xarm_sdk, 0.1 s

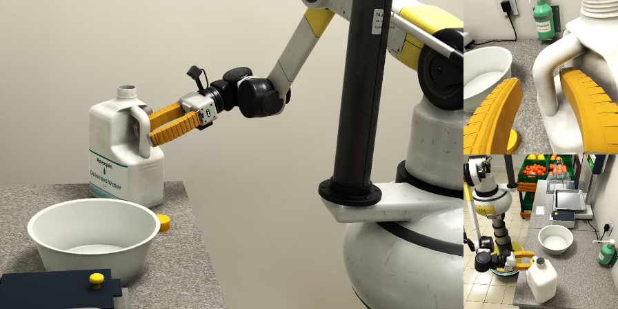R 583 431 176, -34 88 -34, 93 36 0, 49. Camera -914 561 671, 92 -20 -33, -20 -98 5
arm.set_servo_cartesian([583.1, 430.7, 176.0, 179.6, -70.3, 111.6])
arm.set_gripper_position(377)

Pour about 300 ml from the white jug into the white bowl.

arm.set_servo_cartesian([579.4, 439.4, 173.0, 179.6, -70.3, 111.1])
arm.set_gripper_position(279)
